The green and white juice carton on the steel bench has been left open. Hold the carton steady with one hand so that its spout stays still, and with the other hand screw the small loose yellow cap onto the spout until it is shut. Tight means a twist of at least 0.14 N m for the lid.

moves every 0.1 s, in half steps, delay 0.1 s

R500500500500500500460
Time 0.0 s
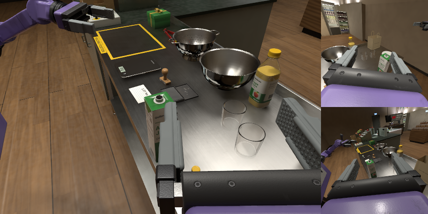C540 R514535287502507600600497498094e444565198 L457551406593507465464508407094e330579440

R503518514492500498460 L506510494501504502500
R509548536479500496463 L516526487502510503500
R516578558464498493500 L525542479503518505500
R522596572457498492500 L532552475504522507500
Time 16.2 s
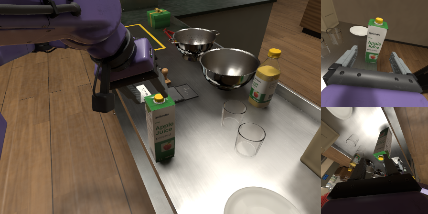C540 R493568339532587538405531509050e439502245 L486601389536529412407500462094e383575445

done
